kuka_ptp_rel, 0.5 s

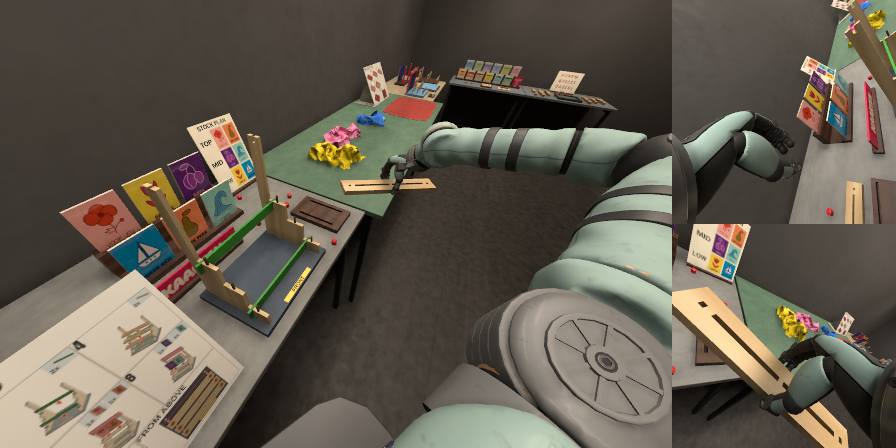R joints 100 108 -106 106 87 -44 60, 495 -495 228, 11 5 -99, 95 -30 9, 42, tips 13 9 104, 21 63 106, 5 63 105. L joints 35 121 -17 126 106 -42 42, 451 323 359, 26 -5 -96, -93 25 -26, 18, tips 13 -24 105, 20 -54 105, 6 -54 105. Torso joints 251. Base. Head -33 38. Camera 126 -48 583, 59 -43 -69, -54 -84 6

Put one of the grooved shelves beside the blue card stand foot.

R: PTP_REL {A1 -6.78, A2 -3.06, A3 1.69, A4 16.84, A5 -28.63, A6 7.32, A7 18.78}
R: GRIP(26.9)
L: PTP_REL {A1 -0.08, A2 -0.11, A3 0.10, A4 -0.05, A5 -0.03, A6 -0.10, A7 0.03}
L: GRIP(17.7)
